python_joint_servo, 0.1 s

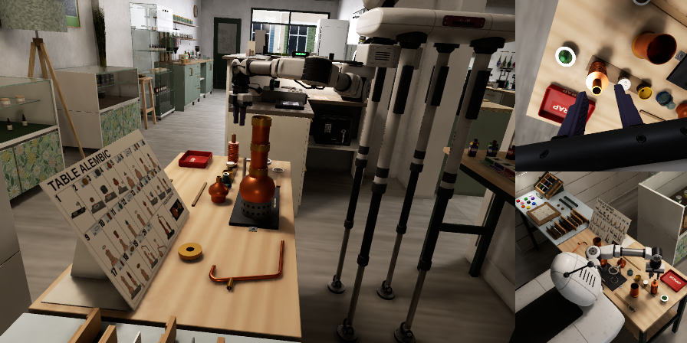R joints -61 102 90 108 79 87 94, 713 56 208, 0 1 -100, -64 77 1, 36. Torso joints 672. Base. Camera 566 1442 511, 4 -94 -35, -100 -6 6
arm.servo_j([-1.068, 1.777, 1.566, 1.890, 1.382, 1.517, 1.635])
arm.gripper.move(0.036)
torso.move(0.672)
base.move(0.000, 0.000, 0.000)

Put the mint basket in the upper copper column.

arm.servo_j([-0.943, 1.741, 1.619, 1.863, 1.426, 1.472, 1.550])
